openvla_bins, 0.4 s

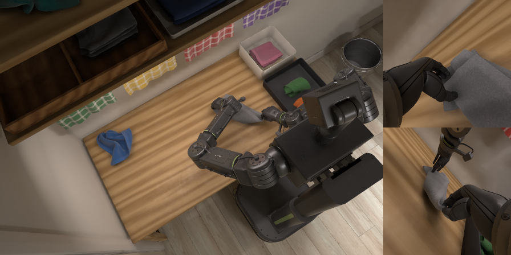R 369 -46 1524, -5 22 97, -71 -70 12, 0, tips 14 40 101, 19 48 106, 3 46 104, -11 41 103, -23 43 92. L 160 -99 1598, 15 42 89, 64 65 -41, 42, tips 12 -12 104, 18 -67 105, 3 -67 105, -10 -67 102, -23 -69 92. Base. Camera 2288, -10 -36 -93

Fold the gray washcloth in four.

128 128 128 128 128 128 0 128 128 128 128 128 128 128 128 128 128 128 128 128 128 128 130 130 128 128 128 128 97 128 122 128 128 132 127 128 131 128 128 133 128 128 133 128 128 128 128
